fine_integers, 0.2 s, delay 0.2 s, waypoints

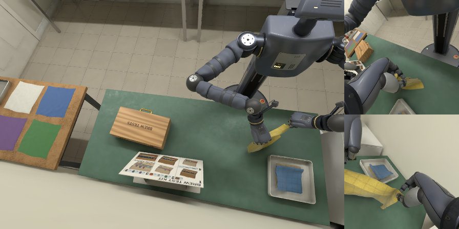R 531 -97 1035, 9 15 -98, 86 49 15, 0, tips 16 40 123, 16 54 124, 7 45 62, -10 43 56, -22 42 51. L 418 73 1027, 3 14 -99, 47 87 14, 0, tips 15 -39 123, 17 -54 124, 7 -45 63, -10 -43 56, -22 -42 51. Base. Camera 782 -423 1960, -33 -15 -93, -16 98 -10
53091,-9690,103458,15690,27073,2763,0,1618,3985,12284,1643,5438,12417,662,4512,6249,-998,4311,5622,-2200,4161,5133,41818,7264,102707,-7603,-30313,-2266,0,1544,-3881,12296,1715,-5350,12389,672,-4516,6310,-978,-4266,5634,-2190,-4193,5092,0,0,0

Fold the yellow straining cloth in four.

54065,-12032,106395,15687,27053,2778,0,1614,4585,12081,1739,4860,12215,659,4519,6250,-1007,4297,5620,-2151,4139,5179,43297,5776,105917,-10432,-29928,-2686,6,1616,-4349,12179,1769,-4879,12213,670,-4523,6310,-988,-4228,5652,-2142,-4155,5110,-72,0,-1
